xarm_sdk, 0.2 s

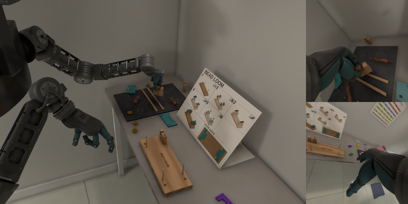R 433 -155 298, 0 0 -100, 100 0 0, 96, tips 15 -12 123, 24 105 124, 6 106 125, -10 40 66. L 541 521 118, 0 1 -100, -20 -98 -1, 12, tips 15 -33 124, 24 -59 125, 6 -60 125, -10 -43 55. Base. Camera 708 -718 866, -12 82 -56, 99 15 0
right.set_servo_cartesian([432.7, -154.7, 297.7, -180.0, 0.0, 90.0])
right.set_gripper_position(850)
right.move_thumb(15.0, -12.3, 123.0)
right.move_index(23.7, 105.4, 124.3)
right.move_middle(6.1, 106.3, 125.3)
right.move_ring(-10.2, 40.0, 66.4)
left.set_servo_cartesian([541.3, 521.0, 118.0, -179.5, 0.3, -11.8])
left.set_gripper_position(104)
left.move_thumb(14.8, -32.6, 123.9)
left.move_index(23.9, -58.9, 125.4)
left.move_middle(6.1, -59.9, 124.8)
left.move_ring(-9.9, -42.7, 55.4)
base.move(0.0, 0.0, 0.0)

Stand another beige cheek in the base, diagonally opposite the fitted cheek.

right.set_servo_cartesian([432.5, -154.6, 297.6, -180.0, 0.0, 90.0])
right.move_thumb(14.9, -12.0, 123.1)
right.move_index(23.1, 105.6, 124.3)
right.move_middle(5.9, 106.3, 125.3)
right.move_ring(-10.2, 40.0, 66.3)
left.set_servo_cartesian([534.8, 467.3, 130.9, -180.3, 0.6, -26.7])
left.set_gripper_position(0)
left.move_thumb(16.1, -42.2, 120.8)
left.move_index(22.8, -53.3, 123.7)
left.move_middle(6.0, -56.4, 123.4)
left.move_ring(-9.8, -42.0, 55.9)
base.move(-0.1, 0.0, 0.0)
